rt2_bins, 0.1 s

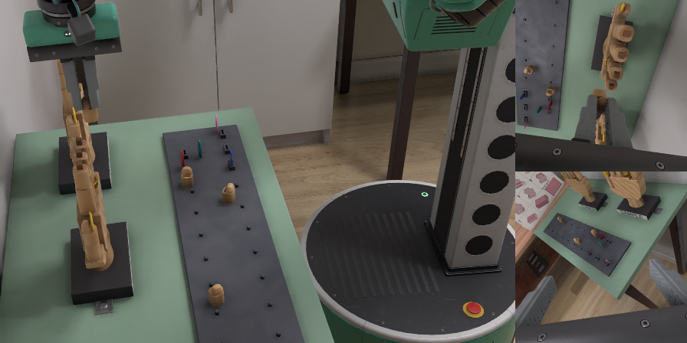R 457 8 261, 31 77 -55, 75 -56 -36, 110. L 664 473 261, -1 0 -100, 99 11 -1, 11. Base. Camera 515 1314 787, -7 -78 -62, -100 9 0

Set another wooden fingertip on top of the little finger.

0 128 128 128 128 128 128 0 132 128 127 128 128 128 255 128 128 128
